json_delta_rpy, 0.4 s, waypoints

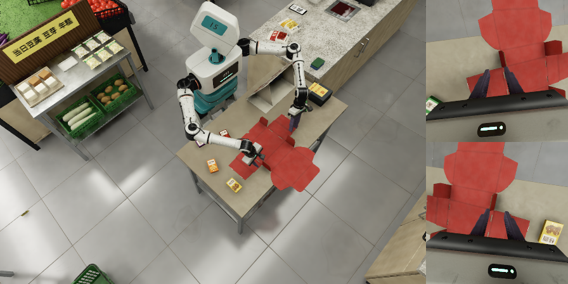R 620 -161 112, 18 30 -94, 14 -95 -28, 42. L 593 172 111, 21 -27 -94, 1 -96 28, 42. Base. Camera 1043 -735 1664, -41 26 -88, 64 76 -8

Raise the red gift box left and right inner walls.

{"right": {"position": {"x": -63.5, "y": -80.1, "z": -31.2}, "rotation": {"roll": -13.5, "pitch": 9.6, "yaw": -2.6}, "grip": 0.50}, "left": {"position": {"x": -75.8, "y": 68.9, "z": -31.0}, "rotation": {"roll": 12.2, "pitch": 11.3, "yaw": 3.1}, "grip": 0.50}}
